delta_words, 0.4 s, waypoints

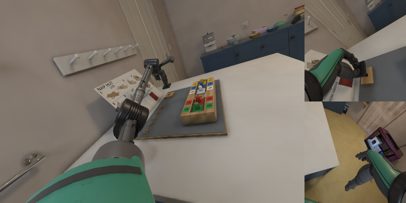R 287 32 -39, 0 100 0, 94 0 33, 96, tips 15 -12 123, 21 106 124, 4 106 125, -13 107 122, -28 104 102. L 19 180 827, 3 95 31, -12 31 -94, 10, tips 15 -34 124, 24 -59 125, 7 -60 125, -10 -42 56, -22 -42 51. Base. Head 72 11. Camera 291, -13 30 94, 92 38 0

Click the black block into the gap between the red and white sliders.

R right 0 L right 38 up 15 near 81 tipnear 2 cw 1 tipright 2 close 10t502479493i498509497m499510496r500498499l500500500 B500500500
